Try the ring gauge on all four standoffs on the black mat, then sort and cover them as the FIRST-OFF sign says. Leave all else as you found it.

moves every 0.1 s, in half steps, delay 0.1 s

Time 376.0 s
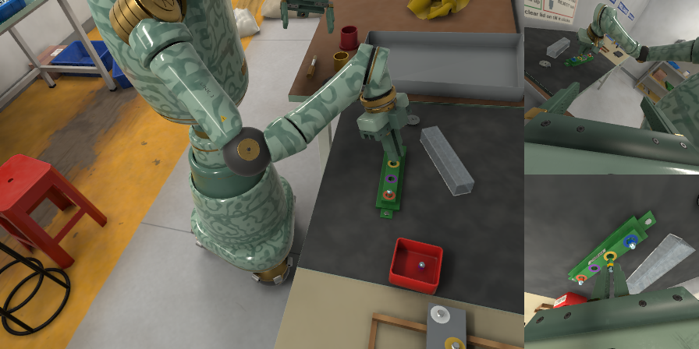C548 R547660392524593473575500567009e471621371 L509623479496528404405469494110e486598599

hold
R498502501
R499506503
R501510502
R500510500
R500510500
R500510500
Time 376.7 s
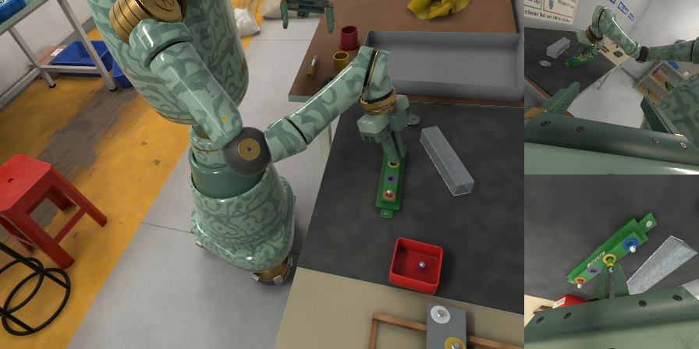C548 R547662392524593473575500567009e471621372 L509623479496528404405469494110e486598599

R498510501
R498510501
R498514501
R498514501
R500500500500500500500
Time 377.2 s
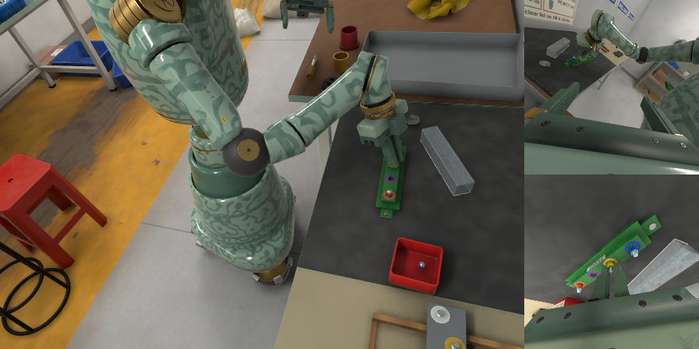C548 R547665392525593472575500566009e471622372 L509623479496528404405469494110e486598599

hold
hold
hold
hold
hold
R498500501500500500513
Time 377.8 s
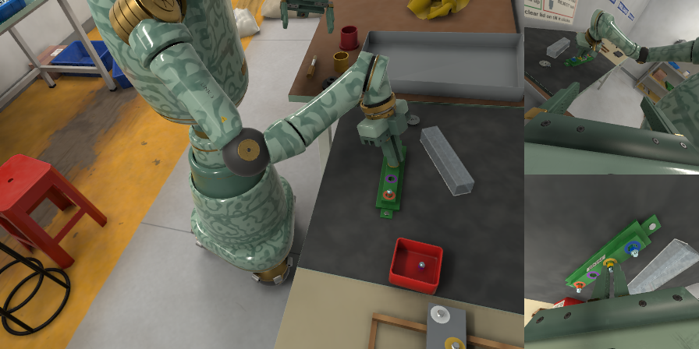C548 R547665392525593472575500566009e471622372 L509623479496528404405469494110e486598599

hold
hold
R500498500
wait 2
R500480500
R500460500503500501508
R511442498505506501500
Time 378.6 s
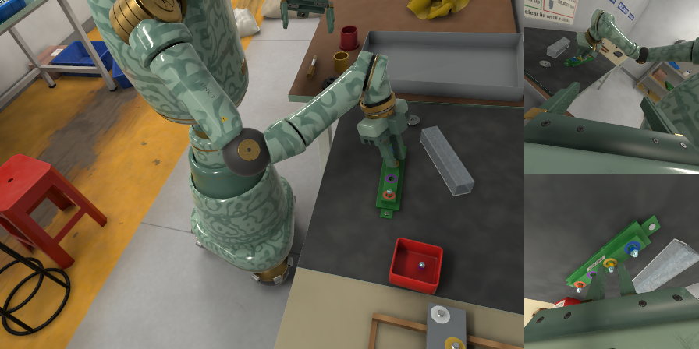C548 R547664392524593472575500567022e471622372 L509623479496528404405469494110e486598599

R522436499505514501510
R534446499509522504500
R543460498512528505510
R546474499514530504500
R547484498514532504510
